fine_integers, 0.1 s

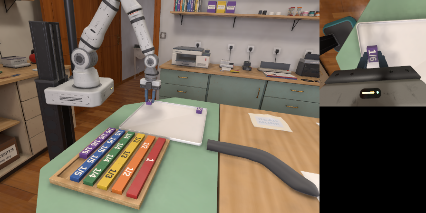R 442 -42 905, -1 0 -100, 98 -18 -1, 29. Base. Camera 547 -1098 1295, -4 93 -37, 100 6 6
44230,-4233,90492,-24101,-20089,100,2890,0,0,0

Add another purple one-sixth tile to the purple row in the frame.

43409,-6694,92172,-24098,-20075,98,1894,6,-1,0
